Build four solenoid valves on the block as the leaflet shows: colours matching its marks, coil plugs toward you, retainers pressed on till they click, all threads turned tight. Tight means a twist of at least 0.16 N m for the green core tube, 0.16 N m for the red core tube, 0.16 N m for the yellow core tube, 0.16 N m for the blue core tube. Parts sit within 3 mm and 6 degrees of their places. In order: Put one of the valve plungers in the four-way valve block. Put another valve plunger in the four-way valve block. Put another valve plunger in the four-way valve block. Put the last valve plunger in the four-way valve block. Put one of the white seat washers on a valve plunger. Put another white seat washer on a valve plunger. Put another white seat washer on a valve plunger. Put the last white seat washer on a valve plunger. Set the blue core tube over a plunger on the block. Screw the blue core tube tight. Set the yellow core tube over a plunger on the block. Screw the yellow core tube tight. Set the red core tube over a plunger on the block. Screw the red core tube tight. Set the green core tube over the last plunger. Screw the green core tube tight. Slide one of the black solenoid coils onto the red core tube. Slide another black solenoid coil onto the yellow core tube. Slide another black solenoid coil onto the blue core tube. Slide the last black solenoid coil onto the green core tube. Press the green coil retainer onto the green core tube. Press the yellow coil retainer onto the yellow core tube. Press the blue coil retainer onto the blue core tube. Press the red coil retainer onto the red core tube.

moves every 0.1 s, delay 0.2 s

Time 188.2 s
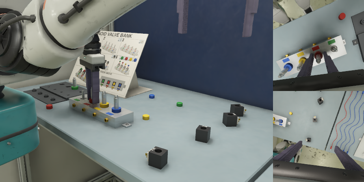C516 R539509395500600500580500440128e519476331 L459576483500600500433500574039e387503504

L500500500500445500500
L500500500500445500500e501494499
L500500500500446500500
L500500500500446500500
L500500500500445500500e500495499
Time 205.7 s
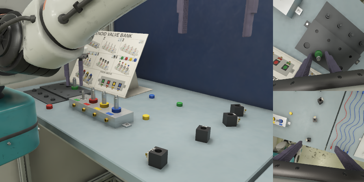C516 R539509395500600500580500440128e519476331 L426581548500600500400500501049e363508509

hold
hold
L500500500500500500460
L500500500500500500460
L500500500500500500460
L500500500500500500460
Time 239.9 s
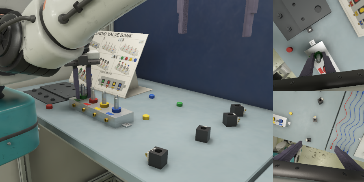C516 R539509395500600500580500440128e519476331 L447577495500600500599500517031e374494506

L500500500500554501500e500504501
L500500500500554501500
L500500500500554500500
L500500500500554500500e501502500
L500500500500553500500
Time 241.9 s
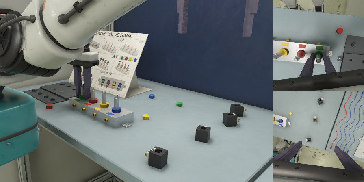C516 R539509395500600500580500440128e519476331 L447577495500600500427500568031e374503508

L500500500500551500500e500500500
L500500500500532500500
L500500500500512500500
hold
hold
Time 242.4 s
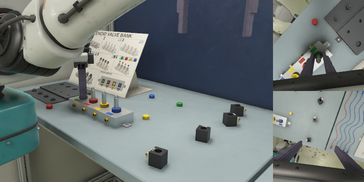C516 R539509395500600500580500440128e519476331 L447577495500600500486500599030e373504508

L500500500500501500516
hold
hold
hold
hold
hold
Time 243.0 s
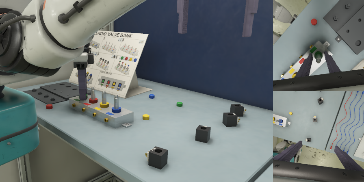C516 R539509395500600500580500440128e519476331 L447577495500600500487500599046e373504508

R506507509500503500460e504503506 L500487500
R512515519501507499460e509507513 L500474500
R517524528501511499460e511507518 L500466500
R521531534501513499460e509503521 L498464501500499500500
R523534537502514498464e507499523 L489470507500496500500
R523534537502514498500 L478478513500493501500
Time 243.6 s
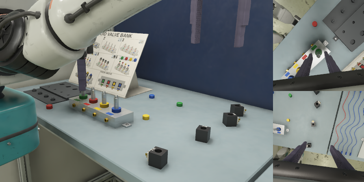C516 R546519406501600501570500429088e523478339 L447563495501600500486500599046e373498507

R522534536502514498500 L466484519500491501500
R522535536502515497500e509508528 L459489523500490500500
R523535536502515497500 L456491525499489500500
R523535536502514498500 L455492525499489501500
R523535536502514498500e506515535 L456493526500489501500e458502495
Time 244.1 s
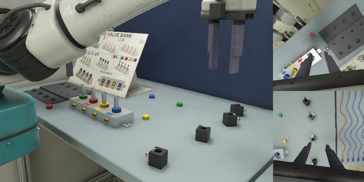C516 R558538426505600502549499413056e527480355 L429555505501600500469500595046e354496508

R523535536502514497500e505518537 L456494525500489501500e460501492
R523535535502514497500 L455494525500489500500
R522535535501515497500 L455494526500489500500
R522535535501515497500 L455495526500489501500
R521535534501514497500 L456496526500489501500
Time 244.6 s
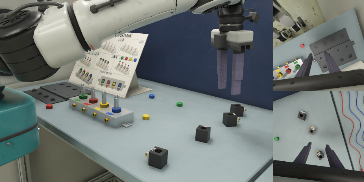C516 R569557445508600501523499403056e528489378 L404551519501600500450501587046e331499503

R517530525501511497500 L456497525500489501500
R510522515501507497500 L457499524500490501500
R505510507501504498500 L467504518500492501500e482504490
L481509511501494501500e488503493
L492507505e495501497
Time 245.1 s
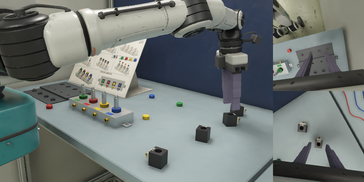C516 R576571456511599500506500400056e525499395 L382551531501600499435501576046e318503496

R501500500
R501500500 L500500500500500500500
hold
R500500500
R499502499
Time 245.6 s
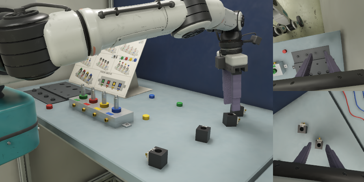C516 R576571456512599501506500400056e525499395 L379552533500600500433500574046e316503496

R499503498500499500500
R499504498
R499506499
R499515499
R500523499
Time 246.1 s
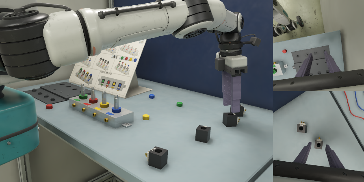C516 R576573456512599501507500400056e525499394 L379552533500600500433500574046e316503496

R501521500
R500514500
R499507500
hold
hold
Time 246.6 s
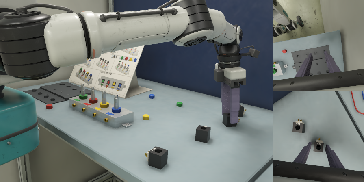C516 R576582455512599501507500400056e526503394 L379552533500600500433500574046e316503496

hold
R500499500500500500460
R500500500500500500460
R500500500500500500460
hold
R500500500500500500460
R500500500500500500466
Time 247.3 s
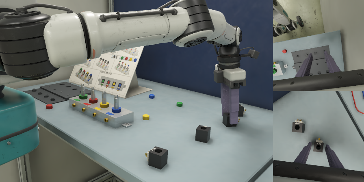C516 R576582455512599501507500400034e526503394 L379552533500600500433500574046e316503496

hold
hold
R500485500
R498472501500501500500
R487470504500510500500
R472477507500519500500
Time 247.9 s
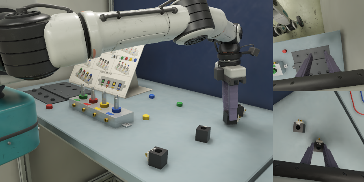C516 R576576455512599501506500400033e526500393 L380552533500600500433500574046e316503496

R459482509500526500500e496476499
R451486511500530500500
R447488512500531501500
R447489512500532501500
R447489513500532501500
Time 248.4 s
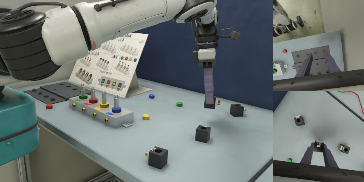C516 R554567460512599495460500409033e523489393 L379552533500600500433500574046e317503496

R447490513500532500500
R446490513500532500500e484485515
R446491513500532501500e483486516
R446490513500531501500e482487516
R446490513500531500500
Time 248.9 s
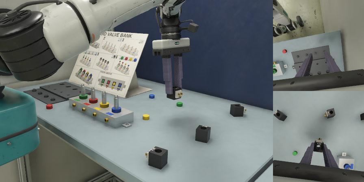C516 R524561467507599490415500448033e515481400 L379552533500600500433500574046e317503496

R446491513500532500500
R446491514500532500500
R446491514500532501500
R446492514501532501500
R447492514501531500500e474488514
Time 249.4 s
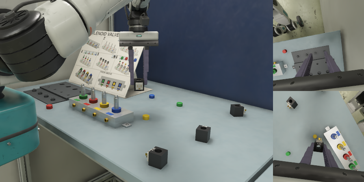C516 R495556474500599488400500504033e504475409 L379552533500600500433500574046e317503496

R446493514500531500500
R446494514500532500500
R449496514500531500500
R462501510500524500500
R476507506500516501500
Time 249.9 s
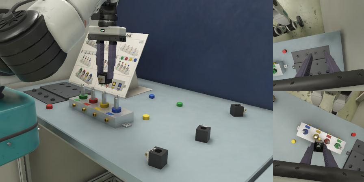C516 R466553481494599490420501559033e489471417 L379552533500600500433500574046e317503496

R489506503500509501500
hold
R500500500
hold
hold
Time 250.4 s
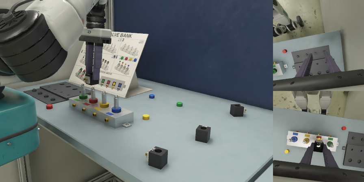C516 R459555483491599491430500571033e486471419 L379552533500600500433500574046e317503496

R501504501
R501508501
R500512501
R500514501
R500516500
R500516500
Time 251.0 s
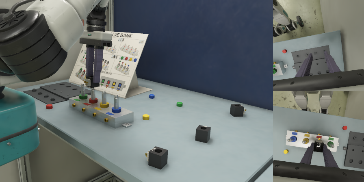C516 R459559484491599491430500571033e486473420 L379552533500600500433500574046e317503496

R500516500501500500500
R500516500
R501513500e505508503
R500508500e505508502
R500504500e503505502
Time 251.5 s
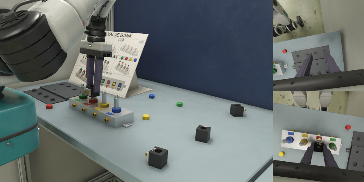C516 R459568483491599492430500571033e488477422 L379552533500600500433500574046e317503496

hold
hold
hold
R500500500500500500510
hold
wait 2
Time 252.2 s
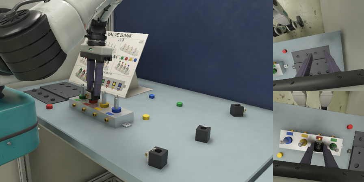C516 R459570484491599492430500571033e489478422 L379552533500600500433500574046e316503496

hold
hold
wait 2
R500483500
R502468499500500500513
R512470492500499499500
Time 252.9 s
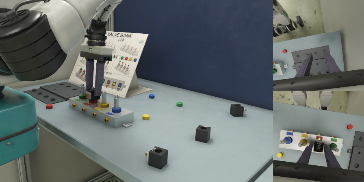C516 R459567484491599492430500571043e488477422 L379552533500600500433500574046e317503496

R524483484500497499500
R537493477501496499500
R544498472501496499500
R545501471501496499500
R545503471501496499500e527495468
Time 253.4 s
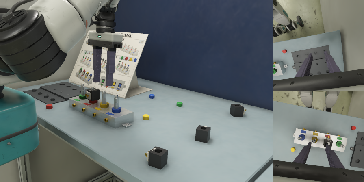C516 R474558474493600493426500568056e499470410 L379552533500600500433500574046e316503496

R545503470500496499500e529501467
R546503470500496499500e531508466
R546504471501496499500e531514464
R546505471501496498500e528516463
R545504471501496498500e523514465
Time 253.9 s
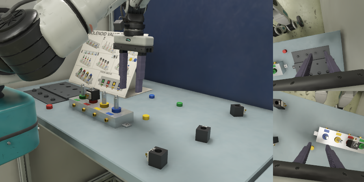C516 R499560459495600495421499562056e516472391 L379552533500600500433500574046e316503496

R545504471501495499500e522518464
R546505471501495499500e519519465
R546506471501496499500e514516466
R545506471501496498500e512519467
R545507471501496498500e510520469
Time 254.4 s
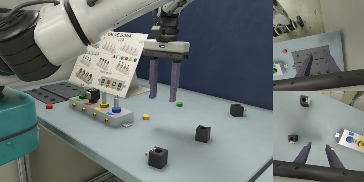C516 R524563443497600498416499555056e527481371 L379552533500600500433500574046e316503496

R545510471501496499500
R542512473501496499500
R530516481500497499500
R516517490500498499500
R507510497
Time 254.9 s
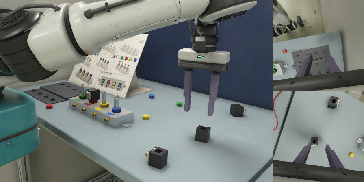C516 R546569429499600500412499548056e531491356 L379552533500600500433500574046e317503496

R501503499
hold
hold
R499507500
R498514500
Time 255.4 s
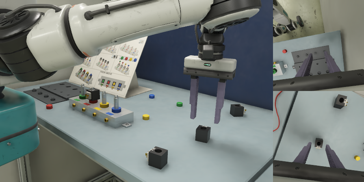C516 R548571428500600500412500548056e532492356 L379552533500600500433500574046e317503496

R499519500
R500520500
R500517500
R500512500
R500506500
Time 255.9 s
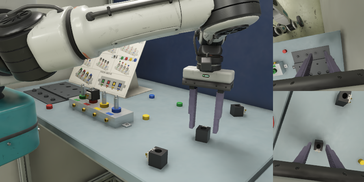C516 R547580428500600500412500548056e532495357 L379552533500600500433500574046e317503496

R500502500
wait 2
R500500500500500500460
R500500500500500500460
R500500500500500500460
hold
R500500500500500500460
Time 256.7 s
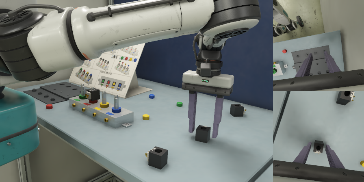C516 R547582428500600500412500548054e532496357 L379552533500600500433500574046e317503496

R500500500500500500490
R500500500500500500490
R500500500500500500490
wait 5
R500485500
R499471501500498500500
R496468503500489500500
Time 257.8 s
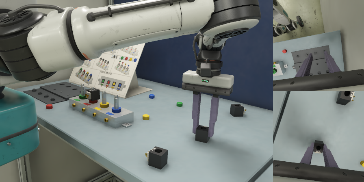C516 R547580428500600500412500548033e532495357 L379552533500600500433500574046e317503496

R491473505500480500500
R481478511500473500500
R473482515500468500500
R469486518500466500500
R468488519500467500500
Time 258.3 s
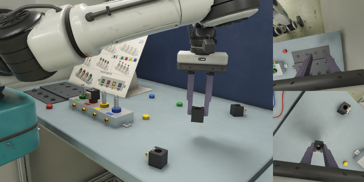C516 R540566432500600500400500510033e531491358 L379552533500600500433500574046e317503496

R467491519500467500500e497490519
R467491519500467500500
R467491519500467501500
R467492519500467501500
R467493519500467500500
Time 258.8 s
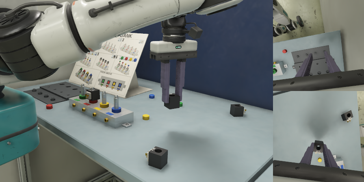C516 R522561443500600500414500449033e530487368 L379552533500600500433500574046e317503496

R467493519500467500500
R466493519500467501500e492494524
R467493519500467501500e491494525
R467493520500467500500e491497526
R467494520501467500500e490498526
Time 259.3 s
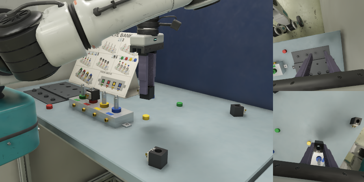C516 R503557453500600500461500408033e526484382 L379552533500600500433500574046e317503496

R467494519501467500500e488498526
R467494519500466501500e487499527
R466495519500466501500e486500528
R466496520500467500500e484499527
R467497519500467500500
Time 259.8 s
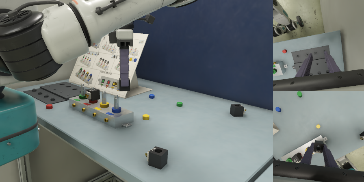C516 R485554463500600500524500403033e519483396 L379552533500600500433500574046e317503496

R468499518500468500500
R477504514501475500500
R487508508501483500500
R494506503501491501500
hold
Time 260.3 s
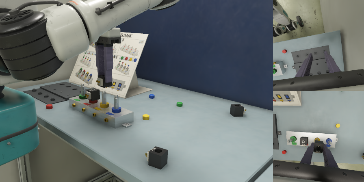C516 R471555471501600500568500427033e511485408 L379552533500600500433500574046e317503496

hold
R500503500
R500508501
R501513501
R501515500
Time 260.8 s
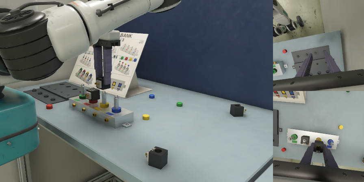C516 R470557472500600500570501429033e512487408 L379552533500600500433500574046e317503496

R500515499
R500516500
R500516500
R500515500
R500512500
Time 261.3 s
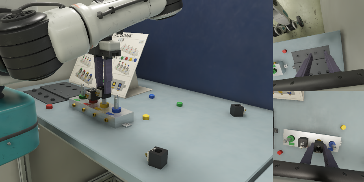C516 R471566472500600500570500429033e512491409 L379552533500600500433500574046e317503496

R500509500
hold
R500501500
hold
hold
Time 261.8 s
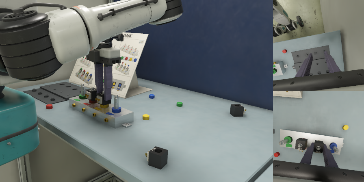C516 R471570472500600500570500429033e513493410 L379552533500600500433500574046e317503496

R500500500500500500510
hold
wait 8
R500484500
R501468498500501500513
R507470488500507500500e504481487
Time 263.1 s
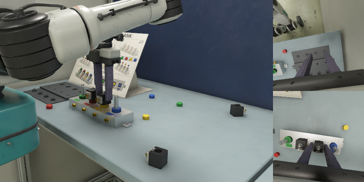C516 R471569471500600500570500429043e513492410 L379552533500600500433500574046e317503496

R513483476499513500500
R519494465499518500500
R522500458500521500500
R524503455500521500500
R524504454499521500500
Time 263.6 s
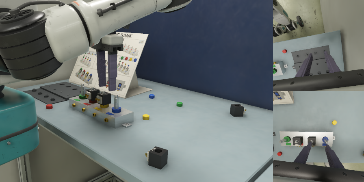C516 R477559460500600500553500415056e521486395 L379552533500600500433500574046e316503496

R524505454499522500500e516501453
R524506455499522500500e513502451
R524506455499522500500e511507450
R524506455499522500500e508510448
R525507455499521500500e505513445
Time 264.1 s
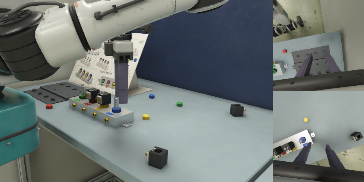C516 R490561435500600501515501401056e530488368 L379552533500600500433500574046e316503496

R524507455499521500500
R524507455499522500500
R524508455499522500500
R524509456499521500500
R523511458499520499500
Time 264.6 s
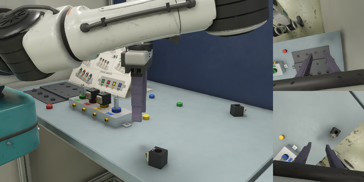C516 R503565411500600501474501403056e530499337 L379552533500600500433500574046e316503496

R517513469499517499500
R510513481499512500500
R505508492
hold
R501500500499500499500
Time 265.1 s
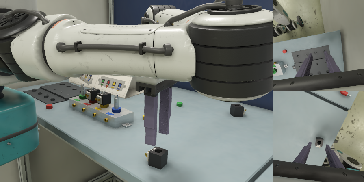C516 R512571395499600501446500416056e523509320 L379552533500600500433500574046e316503496

hold
hold
R499507500
R499514501
R499519501
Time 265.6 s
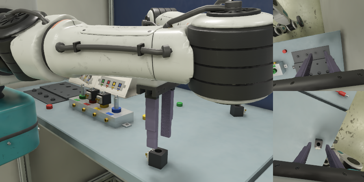C516 R513571394500600500446500416056e523509320 L379552533500600500433500574046e317503496

R500520500
R500517500
R500512500
R500506500
hold
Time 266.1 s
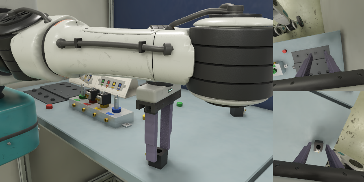C516 R512581395500600500446500416056e524510321 L379552533500600500433500574046e317503496

hold
R500500500500501500460
R500500500500501500460
R500500500500500500460
hold
R500500500500500500460
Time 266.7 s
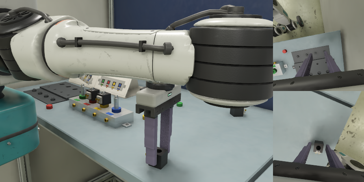C516 R512582395500600500445500416056e524510320 L379552533500600500433500574046e317503496

R500500500500500500466
hold
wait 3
R500486500
R499472502500499500500
R495470510500492500500
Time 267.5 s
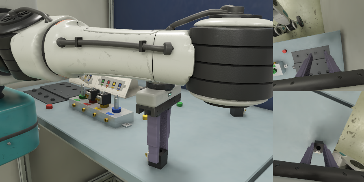C516 R512580395500600500446500416033e523510320 L379552533500600500433500574046e316503496

R491475521500484500500e512481525
R486480532500479500500e515471539
R483482540500477500500e515469548
R481484543500476501500e512473552
R480486543500475501500e507475553
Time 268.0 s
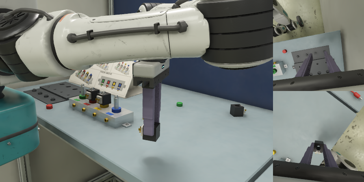C516 R507567408501600500472500404033e529499336 L379552533500600500433500574046e317503496

R480487543501475500500
R480486543501476500500
R480486543501476501500
R481487544501475501500
R481488544501475500500e489488546
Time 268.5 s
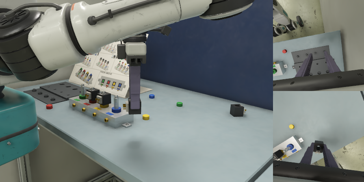C516 R495559431500600499519499402033e530487365 L379552533500600500433500574046e317503496

R481488543501476500500
R480489544501476500500
R481493542501477500500
R486501532501481500500
R492506520501487500500
